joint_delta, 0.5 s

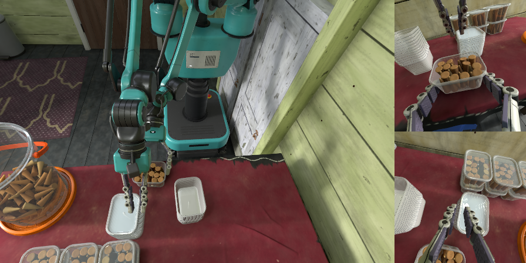R joints 8 64 129 4 54 -6, 848 -287 90, 59 -3 -81, -6 -100 -1, 19. L joints -42 79 149 -48 44 -122, 716 -258 17, 88 -9 -47, -10 -99 0, 95. Torso joints 103. Camera 1036 -180 658, -60 12 -79, 11 99 7

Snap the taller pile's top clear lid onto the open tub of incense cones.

R500504503500500500500 L500500500500500500499
